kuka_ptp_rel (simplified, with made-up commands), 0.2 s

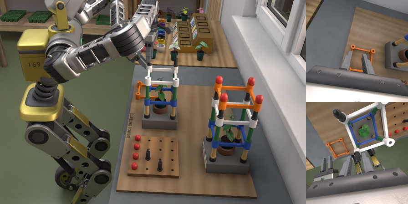R joints 123 27 -99 102 -61 90 -90, 388 -71 289, 2 0 -100, -31 -95 -1, 30. L joints 117 43 -127 141 -138 65 -77, 408 128 147, 66 -12 -74, -18 -98 0, 30. Torso joints 326. Base. Camera 221 -1229 854, 13 82 -56, 99 -14 3

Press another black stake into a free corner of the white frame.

R: PTP_REL {A1 2.21, A2 1.13, A3 1.86, A4 -2.12, A5 2.25, A6 3.92, A7 -1.77}
L: PTP_REL {A1 0.03, A2 -0.06, A3 0.03, A4 -0.07, A5 0.12, A6 -0.03, A7 -0.04}
